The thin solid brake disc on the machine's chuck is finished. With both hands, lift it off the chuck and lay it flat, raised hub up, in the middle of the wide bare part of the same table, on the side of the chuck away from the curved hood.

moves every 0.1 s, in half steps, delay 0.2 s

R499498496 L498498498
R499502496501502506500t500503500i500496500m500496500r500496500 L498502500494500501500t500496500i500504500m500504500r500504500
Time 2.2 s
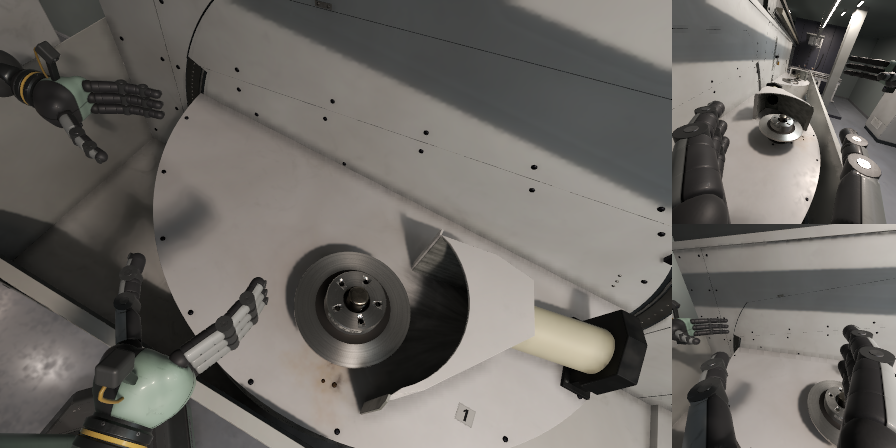C559 R480604286525506597597494475126t500425645i523574647m500574647r477574647e459578142 L436626361595507469470488405126t500576645i523426647m500426647r477426647e318576344

R503506495503504515500t500507500i500493500m500493500r500493500 L495508505485498503500t500493500i500508500m500508500r500508500
R505512495505506526500t500510500i500491500m500491500r500491500 L493516513474498505500t500490500i500510500m500510500r500510500
R510518494506508536500t500510500i500490500m500490500r500490500 L494524519464498506500t500489500i500510500m500510500r500510500
R512526492509510545500t500509499i500490499m500490499r500490499 L494530525453496508500t500491500i500510500m500510500r500510500
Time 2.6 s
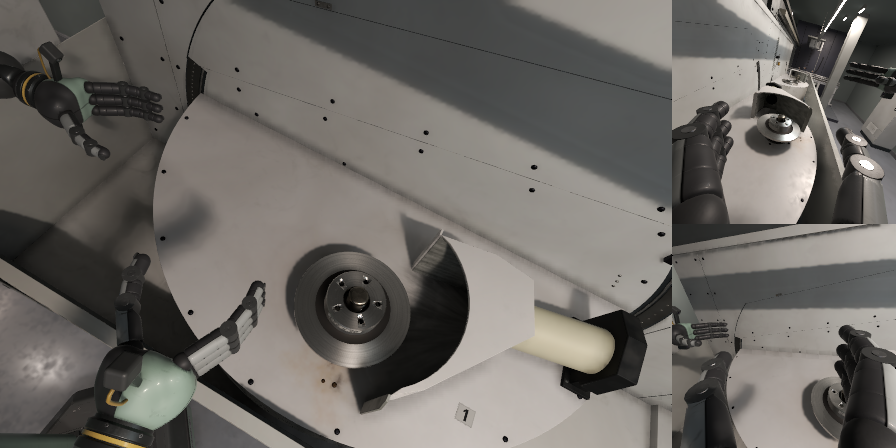C559 R481605285526507596596502473120t500430646i523568647m500568647r477568647e459578142 L436627362595506469471480406120t500570645i523432647m500432647r477432647e318578345

R517530489511512554500t500507499i500490499m500490499r500490499e508508502 L494534527444496510500t500493500i500510500m500510500r500510500
R519532488511516560500t500506500i500490500m500490500r500490500e505506503 L494538529436498511500t500494500i500511500m500511500r500511500
R519536488515518565500t500506500i500489500m500489500r500489500e510512502 L495540532430498511500t500494500i500511500m500511500r500511500
R519538488516520569500t500507500i500489500m500489500r500489500 L499540534425500514500t500493500i500511500m500511500r500511500
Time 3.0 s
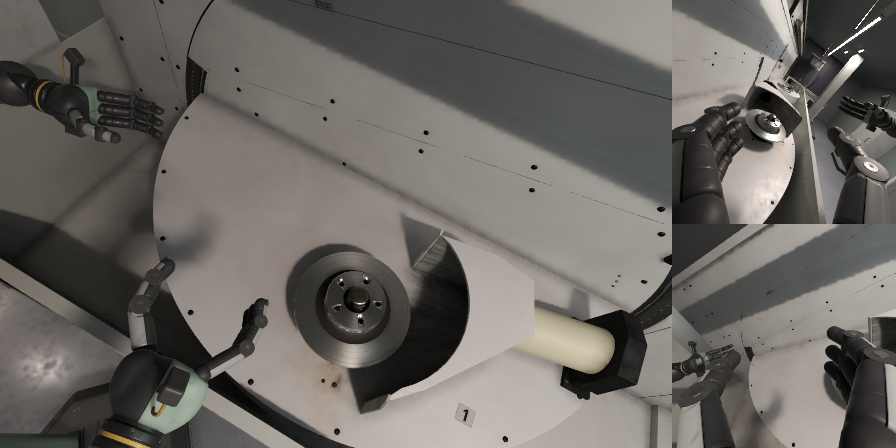C559 R485611284531511595587538467097t500440645i523555646m500555646r477555646e461580142 L435634368595501470475445420097t500560646i523445647m500445647r477445647e317586351

R523540487517522571500t500509500i500488500m500488500r500488500 L503540533419502515500t500492499i500511500m500511500r500511500
R524542485519524572500t500509500i500489500m500489500r500489500 L508538530417504517500t500491499i500511500m500511500r500511500
R522542484520524570500t500510500i500488500m500488500r500488500e511514505 L510534527418504517500t500490500i500512500m500512500r500512500
R522540484521526570500t500510500i500495500m500495500r500495500e511512506 L515532526418504517500t500490500i500505500m500505500r500505500
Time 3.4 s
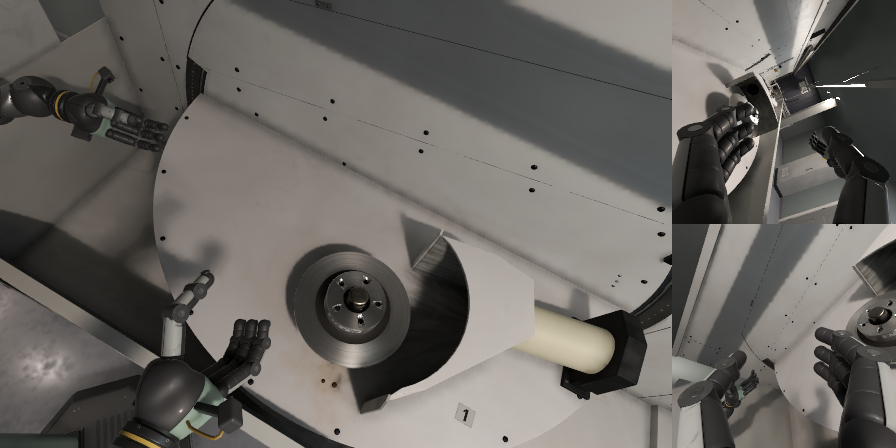C559 R490620282537518591550579464076t500447645i523541647m500541647r477541647e463584142 L435643376595493471482408465076t500552645i523458647m500458647r477458647e318599359

R519540486523526571500t500510500i500495500m500495500r500495500e513516507 L520530523417506517500t500490500i500505500m500505500r500505500
R521542486524528569500t500510500i500497500m500497500r500497500e515518505 L525526518416506518500t500490500
R523544487524528569500t500510499e515518507 L532524515418508521500t500490500
R521544486526530569500t500504499i500497500m500497500r500497500 L539522511418508521500t500496499i500504499m500504499r500504499
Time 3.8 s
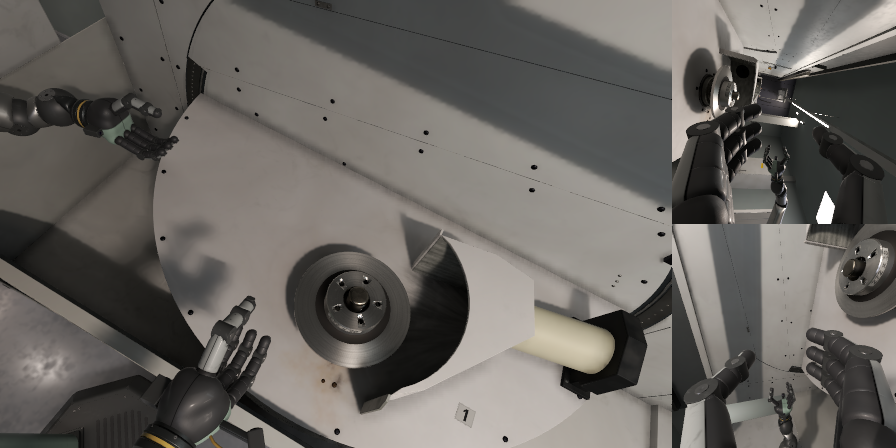C559 R495630280542524587496597475057t500458645i523533647m500533647r477533647e466587143 L439651382596487473494404526057t500542645i523467647m500467647r477467647e321611365

R521544486526530567500t500514497i500491498m500491498r500491498 L544520506418508521500t500486497i500509498m500509498r500509498
R521542486527530563500t500502500i500499500m500499500r500499500 L547518500420508521500t500498500i500501500m500501500r500501500
R523542487527532563500t500505500i500499500m500499500r500499500 L555516494422510522500t500494499i500501500m500501500r500501500
R523544487527534563500t500498501i500504501m500504501r500504501e514520511 L560514489423508522500t500502501i500496501m500496501r500496501
